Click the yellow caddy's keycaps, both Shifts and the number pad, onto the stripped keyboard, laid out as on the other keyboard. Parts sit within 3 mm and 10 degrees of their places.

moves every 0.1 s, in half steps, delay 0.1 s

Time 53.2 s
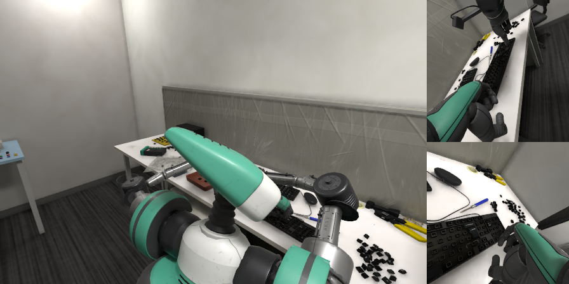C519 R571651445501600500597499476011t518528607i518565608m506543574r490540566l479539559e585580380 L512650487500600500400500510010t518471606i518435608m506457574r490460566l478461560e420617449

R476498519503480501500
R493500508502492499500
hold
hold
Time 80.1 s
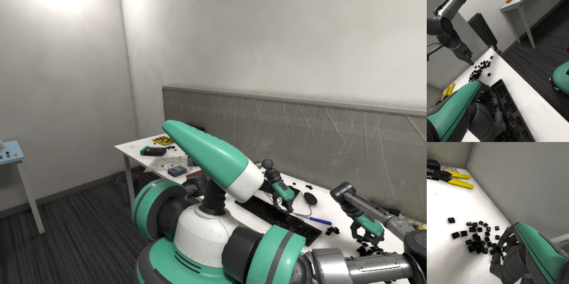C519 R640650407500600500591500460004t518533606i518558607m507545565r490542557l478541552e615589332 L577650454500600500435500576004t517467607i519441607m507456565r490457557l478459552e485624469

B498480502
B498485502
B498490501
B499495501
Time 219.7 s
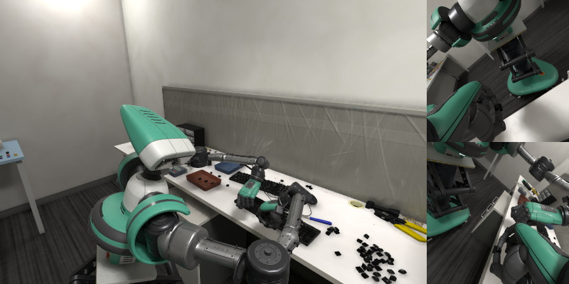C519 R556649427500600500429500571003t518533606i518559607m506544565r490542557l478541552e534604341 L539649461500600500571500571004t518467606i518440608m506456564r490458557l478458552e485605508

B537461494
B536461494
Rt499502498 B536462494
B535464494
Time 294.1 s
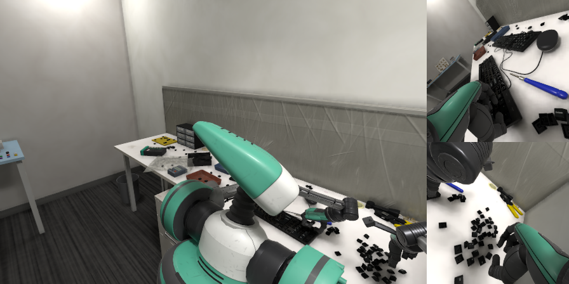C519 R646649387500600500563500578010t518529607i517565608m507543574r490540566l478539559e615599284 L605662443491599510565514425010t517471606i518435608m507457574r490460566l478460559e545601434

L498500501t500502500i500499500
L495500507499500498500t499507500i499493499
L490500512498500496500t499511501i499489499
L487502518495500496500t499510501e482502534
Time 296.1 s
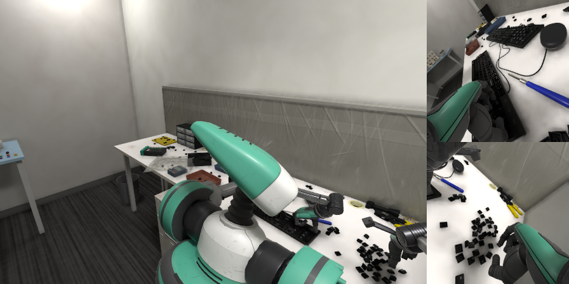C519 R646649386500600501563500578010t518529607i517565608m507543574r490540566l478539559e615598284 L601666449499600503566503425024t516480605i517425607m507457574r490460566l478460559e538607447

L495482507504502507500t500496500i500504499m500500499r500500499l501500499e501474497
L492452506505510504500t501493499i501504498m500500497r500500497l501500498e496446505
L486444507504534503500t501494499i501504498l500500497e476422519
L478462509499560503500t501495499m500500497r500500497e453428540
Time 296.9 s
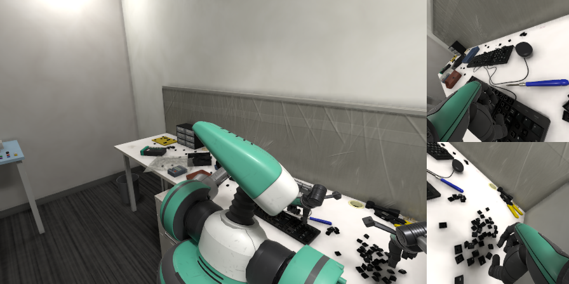C519 R646649387500600500563500578010t518529607i517565608m507543574r490540566l478539559e615599284 L595656453499600504510504401012t517472606i517434608m507457573r490460566l479461559e525590458

L473486514494580501500t500498499i500503499
L473488514496580500500t500501501i499498501
L473490514496582500500i500499501
L474490515496582500500e397508532
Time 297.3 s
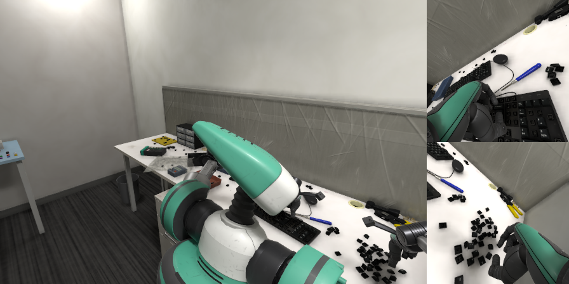C519 R646649387500600500563500578010t518529607i517565608m507543574r490540566l478539559e615598284 L590653456500600501453501412008t517470606i518437607m507457574r490460566l479461560e505587470

L472490516497582499500e399506522
L472490515498582501500
L474490515500582500500
L474494515499580498500
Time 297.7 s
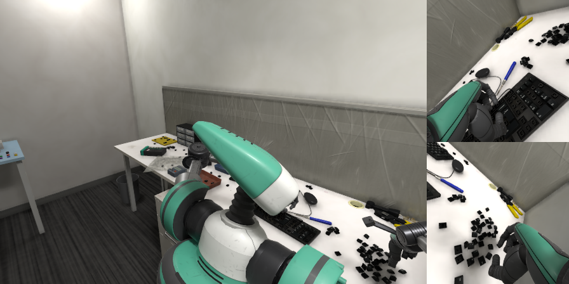C519 R646649387500600500563500578010t518529607i517565608m507543574r490540566l478539559e615598284 L584651459499600500411499454009t517470606i518436608m507457574r490460566l479461560e484589475

L475496517499580498500
L475496517498582501500
L475496517498582501500
L476496515499582498500e495522503
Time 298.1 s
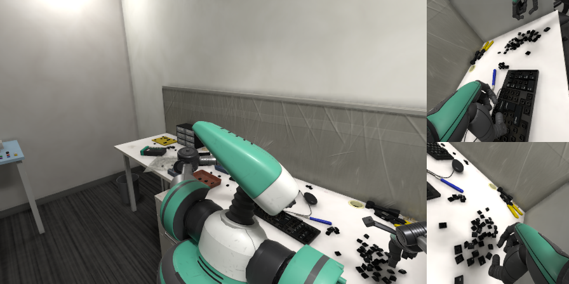C519 R646649387500600500563500578010t518529607i517565608m507543574r490540566l478539559e615599284 L579650463499600500401499511009t517471606i518436608m507457574r490460566l479461560e472595476

L480496513499570498500e504518503
L485496510500552500500e513512503
L491498505500530500500e510506502
hold
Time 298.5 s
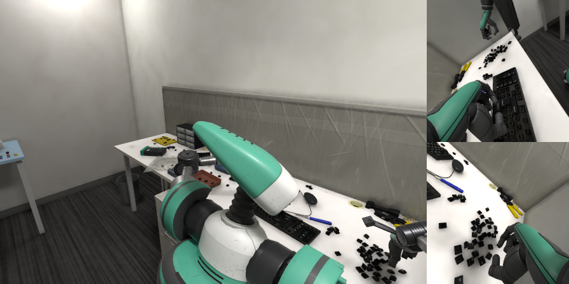C519 R646649387500600500563500578010t518529607i517565608m507543574r490540566l478539559e615599284 L575649465500600500415500553009t517471606i518436608m507457574r490460566l479461560e472599477

hold
hold
hold
B500503500
B500507500
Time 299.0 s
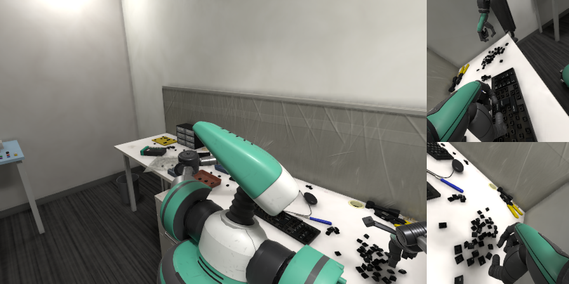C519 R646649387500600500563500578010t518529607i517565608m507543574r490540566l478539559e615599284 L574649465500600500416500555009t517471606i518436608m507457574r490460566l479461560e473599477

B500512500
B500517500
B500521500
B500525499
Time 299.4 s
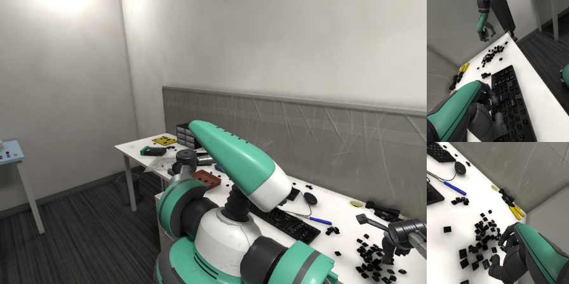C519 R643649391500600500563500578010t518529607i517565608m507543574r490540566l478539559e612599287 L571649469500600500416500555009t517471606i518436608m507457574r490460566l479461560e470599480

B500529499
B500533499
B499537500
B499541500
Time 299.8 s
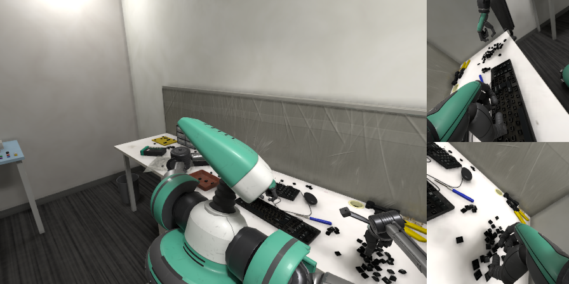C519 R635649399500600500563500578010t518529607i517565608m507543574r490540566l478539559e604599295 L564649477500600500417500555009t517471606i518436608m507457574r490460566l479461560e462599489

B500545499
B500548499
B500552499
L498500501 B500555499
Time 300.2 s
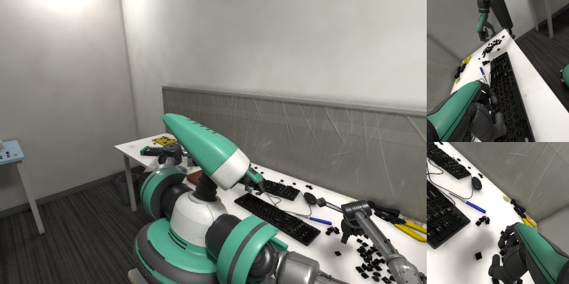C519 R621649414500600500563500578010t518529607i517565608m507543574r490540566l478539559e591599309 L549649493500600500417500555009t517471606i518436608m507457574r490460566l479461560e449599503

B500558499
B499561499
B499563499
B500566499
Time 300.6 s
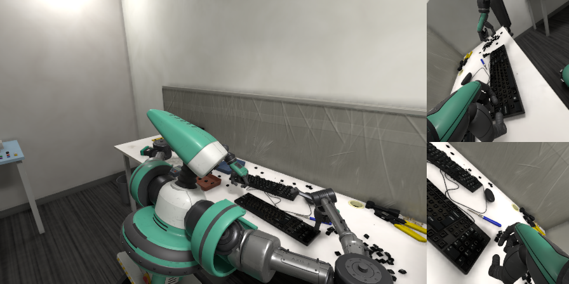C519 R606649430500600500563500577010t518529607i517565608m507543574r490540566l478539559e574599326 L535649508500600500417500555009t517471606i518436608m507457574r490460566l479461560e433599521

B500568499
B500570499
B499571499
B500573499
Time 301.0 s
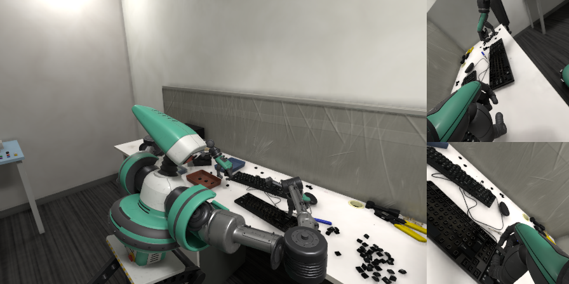C519 R584649453500600500564500577010t518529607i517565608m507543574r490540566l478539559e554599347 L513649532500600500417500556009t517471606i518436608m507457574r490460566l479461560e414599542

B500574499
B500575499
B499576499
B499577499
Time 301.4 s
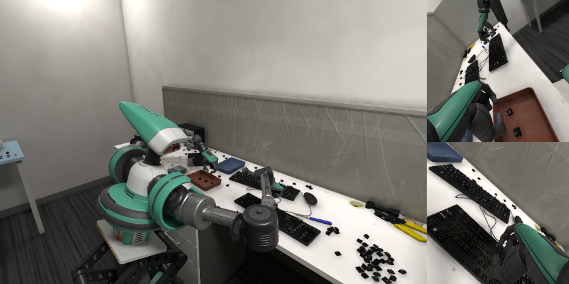C519 R566649473500600500564500577010t518529607i517565608m507543574r490540566l478539559e533599370 L495649552500600500417500556009t517471606i518436608m507457574r490460566l479461560e393599565

B499577499
B500577499
B500576498
B500575498
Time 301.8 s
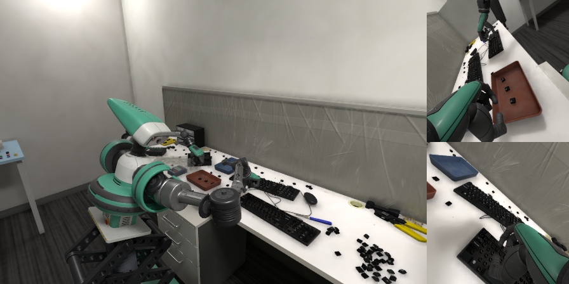C519 R541649499500600500564500577010t518529607i517565608m507543574r490540566l478539559e511599394 L471649579500600500417500556009t517471606i518436608m507457574r490460566l479461560e372599589

B500574499
B500574499
B499572499
B499571499
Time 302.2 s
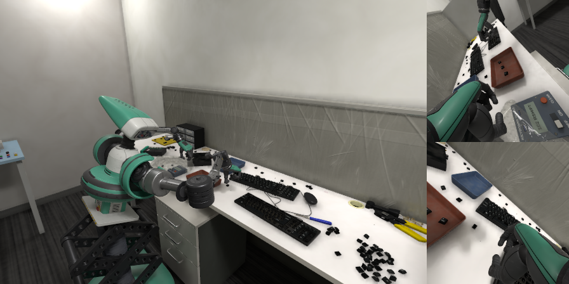C519 R521649522500600500564500576010t518529607i517565608m507543574r490540566l478539559e490599417 L450649602500600500418500557009t517471606i518436608m507457574r490460566l479461560e351599613

B500569499
B500567499
B500564499
B499561499
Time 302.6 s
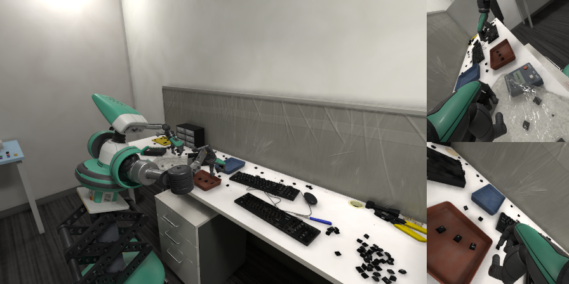C519 R501649544500600500565500576010t518529607i517565608m507543574r490540566l478539559e470599438 L431649623500600500418500557009t517471606i518436608m507457574r490460566l479461560e332599635

B500559499
B500556499
B500553499
B499549499
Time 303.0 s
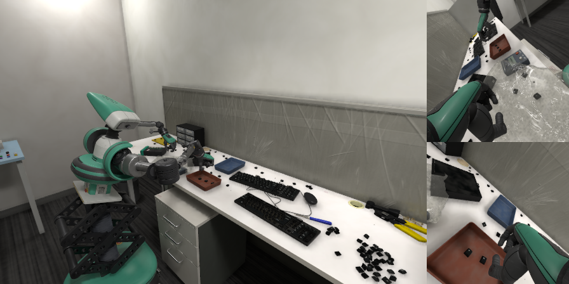C519 R485649561500600500565500576010t518529607i517565608m507543574r490540566l478539559e453599457 L415649642500600500418500557009t517471606i518436608m507457574r490460566l479461560e316599654

B499546499
B500543500
B500539500
B500535500
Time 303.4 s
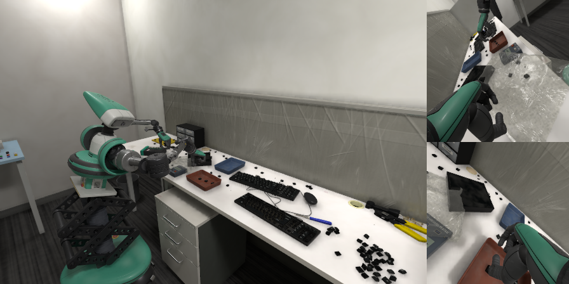C519 R472649575500600500565500576010t518529607i517565608m507543574r490540566l478539559e439599471 L402649656500600500418500557009t517471606i518436608m507457574r490460566l479461560e303599668

B500530499
B500526499
B500522499
B500518500
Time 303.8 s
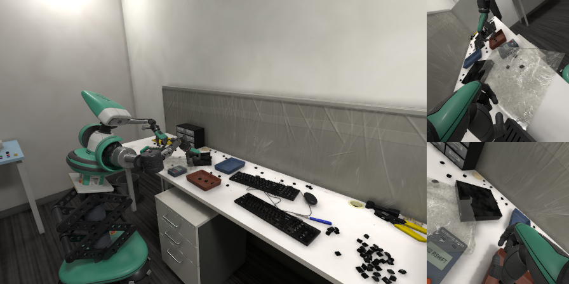C519 R465649584500600500565500576010t518529607i517565608m507543574r490540566l478539559e430599481 L395649664500600500418500557009t517471606i518436608m507457574r490460566l479461560e294599679

B500514500
B500509500
B500505500
B500504500
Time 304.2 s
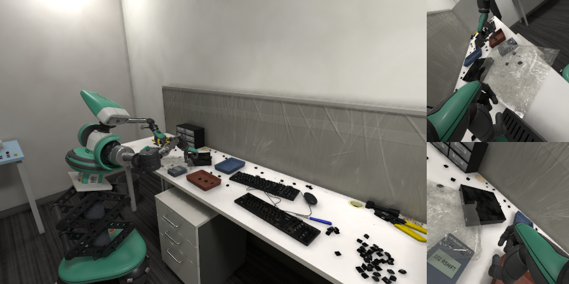C519 R461649589500600500565500576010t518529607i517565608m507543574r490540566l478539559e426599486 L391649669500600500418500557009t517471606i518436608m507457574r490460566l479461560e290599683

B500508500
B501517499
B502527499
B502535499
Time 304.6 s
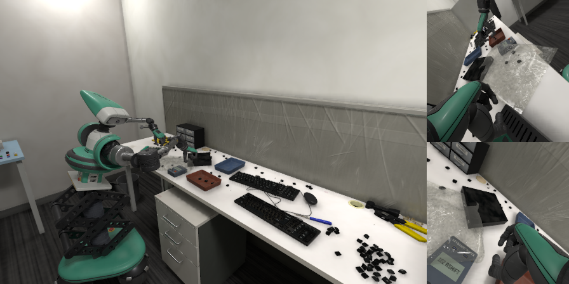C519 R458649591500600501565500576010t518529607i517565608m507543574r490540566l478539559e424599488 L389649672500600500418500558009t517471606i518436608m507457574r490460566l479461560e288599686

B503543499
B503550499
B504556498
B504560498
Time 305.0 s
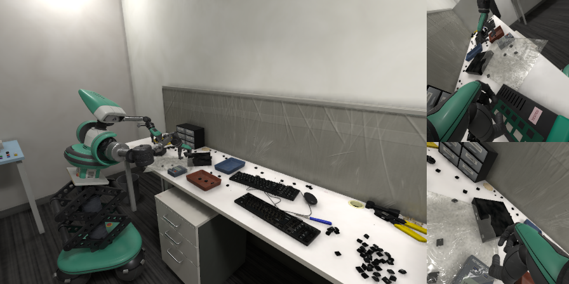C519 R449649604500600501565500576010t518529607i517565608m507543574r490540566l478539559e413599502 L379649685500600500418500558009t517471606i518436608m507457574r490460566l479461560e278599700

B505565498
B505569498
B505571498
B505572498
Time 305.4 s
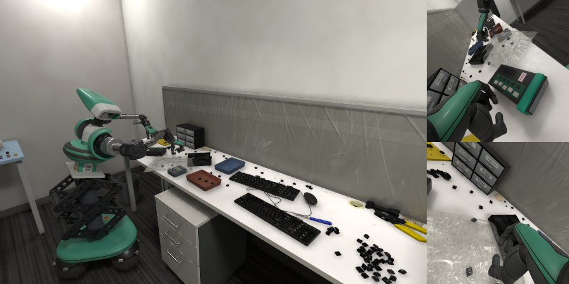C519 R430649628500600500566500575010t518529607i517565608m507543574r490540566l478539559e397599523 L361649709500600500419500558009t517471606i518436608m507457574r490460566l479461560e262599722

B505572498
B505571498
B504568498
B504565498
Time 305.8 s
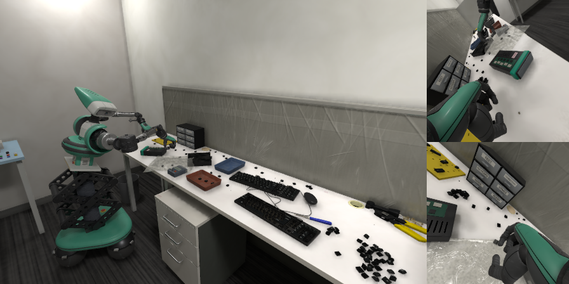C519 R412649652500600500566500575010t518529607i517565608m507543574r490540566l478539559e378599547 L344649733500600500419500559009t517471606i518436608m507457574r490460566l479461560e245599747

B504561499
B504556499
B503549499
B503542498
